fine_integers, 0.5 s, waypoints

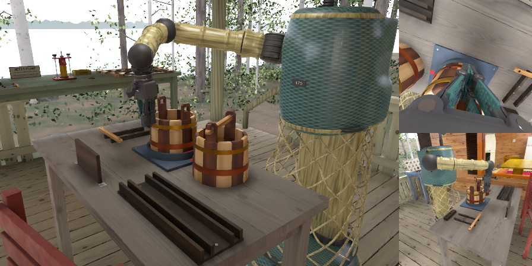R 726 -278 939, -8 0 -100, 1 -100 0, 0. Base. Camera 1326 688 1271, -63 -71 -32, -75 66 1
72597,-27847,93919,-31366,-181,1274,0,0,0,0

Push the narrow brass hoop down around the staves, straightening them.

72603,-27884,92541,-31363,-175,1273,0,5,0,1
